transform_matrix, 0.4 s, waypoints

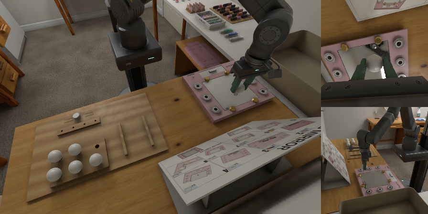R 589 280 118, 0 0 -100, -10 -99 0, 38. Base. Camera 858 -136 553, -56 19 -81, 36 93 -3
matrix: 0.995 -0.100 -0.001 0.589 -0.100 -0.995 -0.004 0.280 -0.001 0.004 -1.000 0.118; gripper: 0.038
base: 0.000 0.000 0.000

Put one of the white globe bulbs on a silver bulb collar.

matrix: 0.909 0.418 -0.005 0.592 0.418 -0.909 -0.003 0.389 -0.005 0.000 -1.000 0.115; gripper: 0.032
base: 0.000 0.000 0.001
